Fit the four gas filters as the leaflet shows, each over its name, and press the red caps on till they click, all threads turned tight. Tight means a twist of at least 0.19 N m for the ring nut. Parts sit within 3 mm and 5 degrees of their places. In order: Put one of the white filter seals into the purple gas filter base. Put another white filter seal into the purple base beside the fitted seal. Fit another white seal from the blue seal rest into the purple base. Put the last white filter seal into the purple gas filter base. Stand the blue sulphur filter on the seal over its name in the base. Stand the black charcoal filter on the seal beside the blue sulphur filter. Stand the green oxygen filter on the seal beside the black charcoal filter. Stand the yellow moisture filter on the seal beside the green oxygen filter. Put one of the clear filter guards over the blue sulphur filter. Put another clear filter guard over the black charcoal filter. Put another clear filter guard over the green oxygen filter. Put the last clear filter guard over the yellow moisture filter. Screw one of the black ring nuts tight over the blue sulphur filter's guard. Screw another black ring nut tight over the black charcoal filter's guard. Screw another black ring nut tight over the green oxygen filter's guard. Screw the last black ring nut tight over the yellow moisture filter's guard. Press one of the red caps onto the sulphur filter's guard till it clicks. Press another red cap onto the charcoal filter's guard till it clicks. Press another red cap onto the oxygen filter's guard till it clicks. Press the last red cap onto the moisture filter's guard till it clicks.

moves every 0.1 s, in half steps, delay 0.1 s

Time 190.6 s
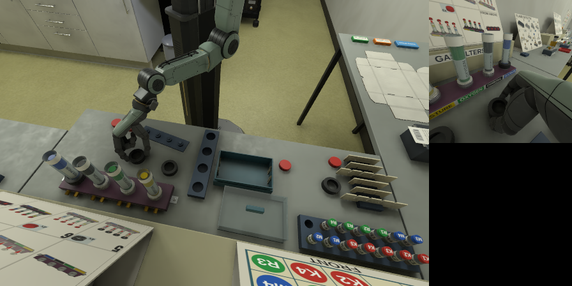C555 R433651342517587453406501467029t519522648i520589650m508551586r487548576e512603444

R494452497m500500496r500500497
R485428490500498500500m500500496r500501497
R478410484500496500500
R471404479500496500500m500500496r500501497
R469406475500496500500
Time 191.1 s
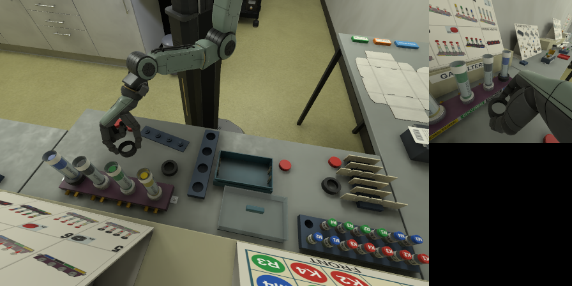C555 R430634339518586453406500465029t519522649i519589650m508552580r487549571e508602441

R469408471500494500500i503480496m500501497r500501497
R468410465500494500500
R465416456500496500500
R462428446500496500500m500501499r500501499
R462452432500496500500
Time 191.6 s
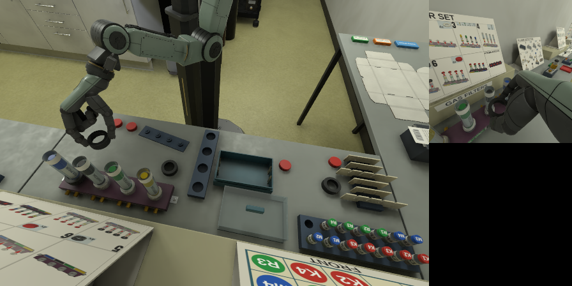C555 R420609329519586454408500461030t519522649i519589650m508553576r487551568e494597428

R465476425500496500500
R477500438
R487514459
R496510482
R502504498
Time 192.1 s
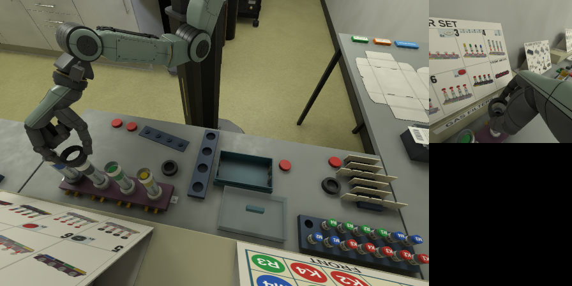C555 R414606314521587455409501459030t519522649i519589650m508554576r487551567e484589414

hold
hold
R500514500
R500528502500500498500
R502534502
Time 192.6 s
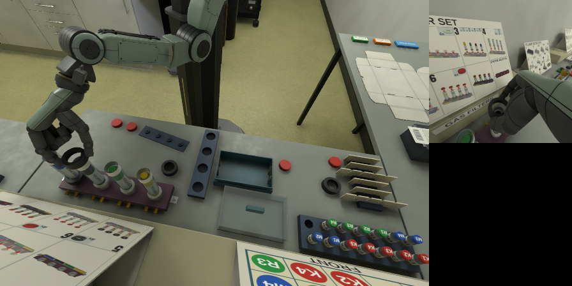C555 R414609314521586454409500459030t519522649i519589650m508554576r487551567e484589415

R500536502
R500550500
R500562500
R502566500
R500566502
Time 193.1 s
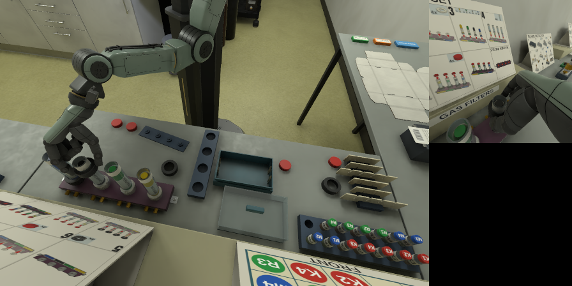C555 R414622314522586454409501459030t519522649i519589650m508554576r487551567e486591417

R500566502
R500564502
R502552500
R500536500
R500526500
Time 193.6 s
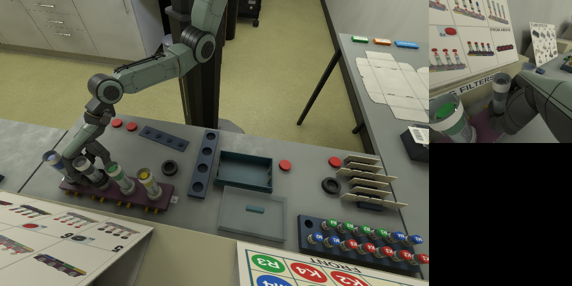C555 R414639314522586454409501459030t519522649i519589650m508554576r487551567e487592418

R500520502
hold
hold
R502504502502514500500
R504504502502530500500
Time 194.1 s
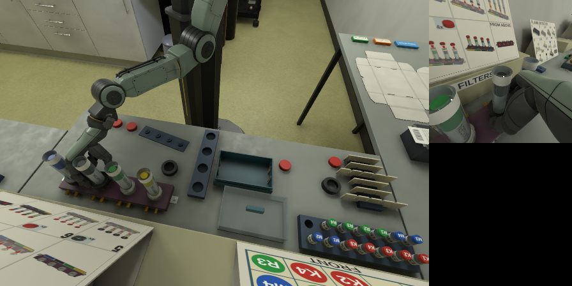C555 R414642314521586454408501460030t520522649i520589650m508554576r487551567e488592418

R506504501500536500500
R506504501500538500500
R506504499500538500500
R506504499502534500500t500515497i502485497
R504502500502522500500t500505499i500495499
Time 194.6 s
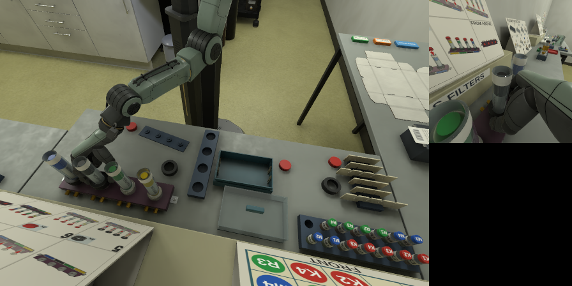C555 R414642314504586449400501493030t519522649i520589650m508554576r487551567e493594418

Rt500499500i500501500
hold
R500502502500496500500t501499500
R498502504500480500500i500501500
R495500507500466500500t500497500i500502500
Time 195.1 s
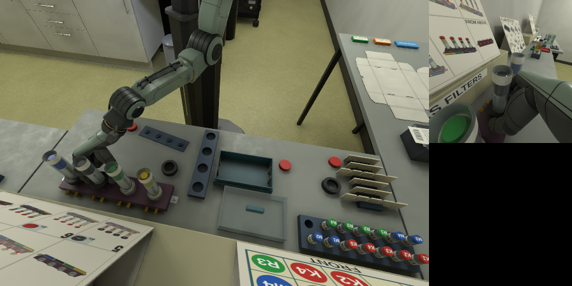C555 R414643314503586450400501496033t519520649i519592650m508554576r487551567e494594417

R493498509500458500500t500494500i500506500m500499504r500499503
R493498511500456502500t500493500i500508500m500498508r500497507
R501498508500466502500t500495500i500505500m500498509r500498509
R514498502498484500500t500498500m500500507r500498508
R521498512498500500500m500501506r500500505
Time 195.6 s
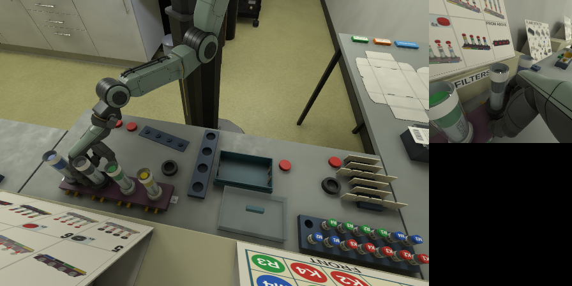C555 R414642316518587454407500463043t519513649i519599650m508551584r487549575e490593420

R522500532500510500500r500500503
R528500537502520498500i500496500m500500503
R544502529500530498500i501492500r500500501
R555502510500536500500i501490500
R557502485500536500500i502489500
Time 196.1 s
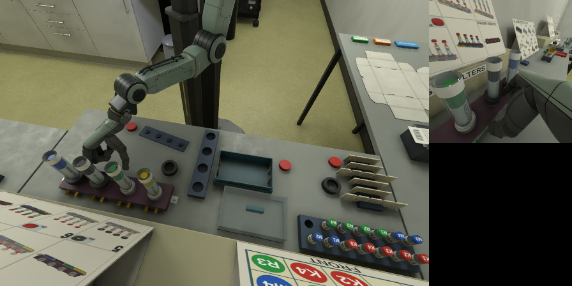C555 R422642323510587451402500480046t519513649i518605649m508552589r487549579e499598427

R555502470500534500500i503489500
R544502479500520500500i503488500
R526502499500502500500i503491501
R491502527500486498500i500501501
R456498541498472498500i499505500
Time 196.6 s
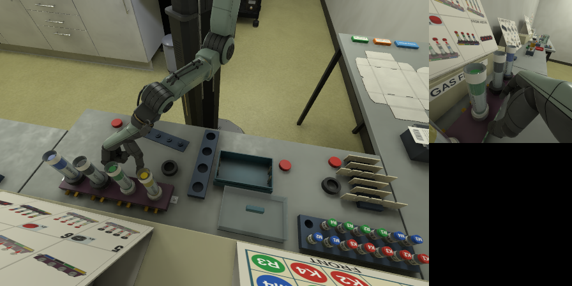C555 R432643322500587451400500499040t520513649i520593650m508552589r487549579e506600428

R438496539498466500500
R426498508500466500500i500504500
R421500475500466500500
R448500446500472500500i500501500
R483500436500480502500
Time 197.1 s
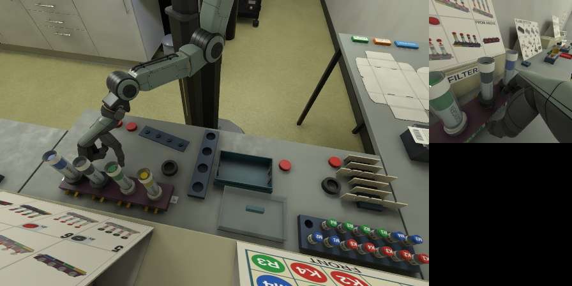C555 R414643324516586452405500469043t519513649i520599650m508552589r487549579e495597427

R511498456500490502500
R525498487
R526500519500506500500
R522500538500516500500
R536502534500526500500i501494500
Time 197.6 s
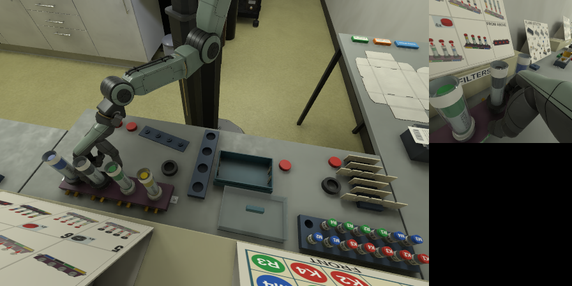C555 R417642319517587453406500466046t520513649i519604650m508552589r487549579e492595422

R552502518500532500500i501492500
R558502497500536500500i501491501
R558502475500536500500i502490501
R551502474500528500500i503488501
R541502487i504485501
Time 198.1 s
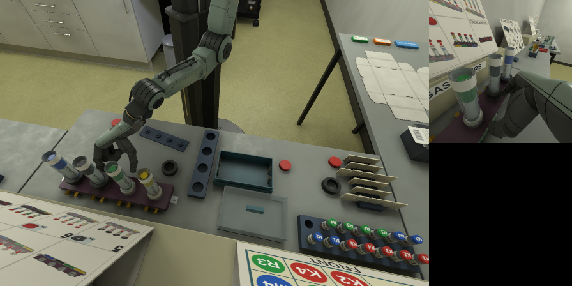C555 R428642322500587451400499499046t519513649i517605650m508552589r487549579e504599427

R513504509500492498500
R474502533500478498500i500502500
R447498544498470498500i499506500
R431498528500466500500
R421500493500464500500
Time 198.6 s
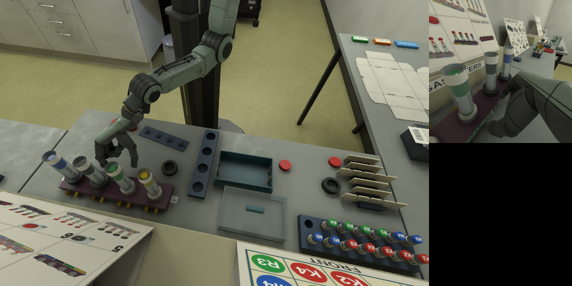C555 R425643328508587451401500484042t519513649i520596650m508552589r487549579e504600431

R433500457500468500500
R466500435500476500500
R499498442500486502500
R521496471500494502500
R529498505500502500500
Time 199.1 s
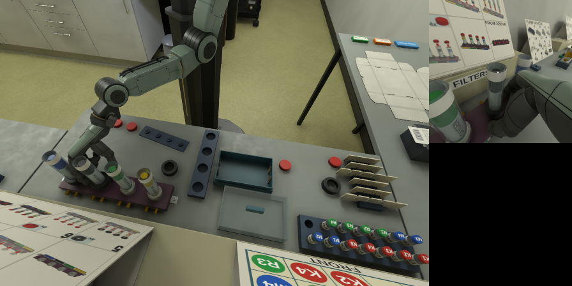C555 R414643316519587454407500462042t519513649i520598650m508552589r487549579e490593421

R522500532500512500500
R516502534500512500500
R510502519500506500500i500493499
hold
Ri501493499
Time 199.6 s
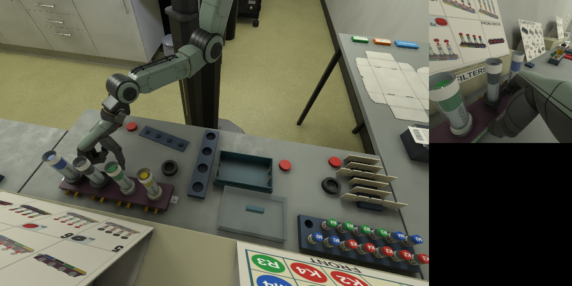C555 R417643322515587452405500469044t519513649i519602650m508552589r487549579e495597425

R504500498i501493500
R516500502500508500500
R539502510500522500500i502493501
R555502504500532500500
R559502485500534500500i503491501
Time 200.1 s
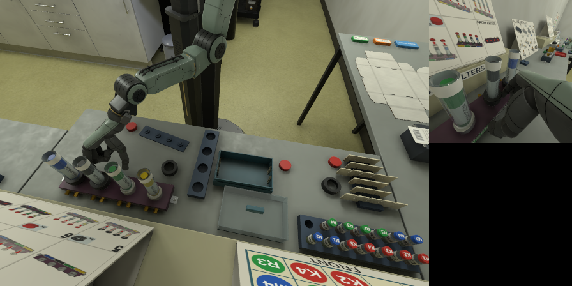C555 R421643323510587451402500480044t519513649i518602649m508552589r487549579e499598427

R555502470500534500500
R546502477500520500500i504489500
R530502495i504492500
R495502525500486498500i501500500
R460500541498472498500i499505500
